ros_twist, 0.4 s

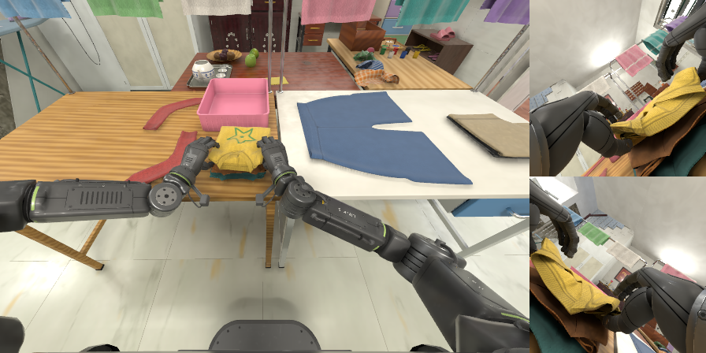R 570 9 860, 77 29 -57, 54 19 82, 35, tips 13 15 104, 17 63 105, 4 63 105, -11 63 102, -23 65 91. L 568 151 860, 77 -28 -57, -54 19 -82, 35, tips 12 -15 104, 18 -63 105, 3 -63 105, -11 -63 102, -23 -64 92. Base. Head 0 48. Camera 132 1 1246, 67 0 -75, 0 -100 0

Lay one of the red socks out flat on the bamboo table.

right_twist: {linear: {x: -0.072, y: -0.027, z: 0.004}, angular: {x: 0.00, y: 0.00, z: 0.00}}
right_gripper: {position: 0.034}
right_thumb: {thumb_x: 0.000, thumb_y: 0.000, thumb_z: 0.000}
right_index: {index_x: 0.000, index_y: 0.000, index_z: 0.000}
right_middle: {middle_x: 0.000, middle_y: 0.000, middle_z: 0.000}
right_ring: {ring_x: 0.000, ring_y: 0.000, ring_z: 0.000}
right_little: {little_x: 0.000, little_y: 0.000, little_z: 0.000}
left_twist: {linear: {x: -0.072, y: 0.027, z: 0.005}, angular: {x: 0.00, y: 0.02, z: 0.00}}
left_gripper: {position: 0.035}
left_thumb: {thumb_x: 0.000, thumb_y: 0.000, thumb_z: 0.000}
left_index: {index_x: 0.000, index_y: 0.000, index_z: 0.000}
left_middle: {middle_x: 0.000, middle_y: 0.000, middle_z: 0.000}
left_ring: {ring_x: 0.000, ring_y: 0.000, ring_z: 0.000}
left_little: {little_x: 0.000, little_y: 0.000, little_z: 0.000}
cmd_vel: {linear: {x: 0.000, y: 0.000}, angular: {z: 0.000}}
head: {pan: 0.00, tilt: 0.00}
